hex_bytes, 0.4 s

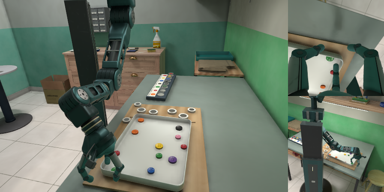R -142 447 434, 0 100 1, -86 0 50, 72, tips 0 -44 152, 38 22 153, -39 22 152. Base. Camera 509, -2 41 91, 100 4 0

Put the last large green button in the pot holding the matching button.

80A80683B800801824848800800800800800800800800800800800800
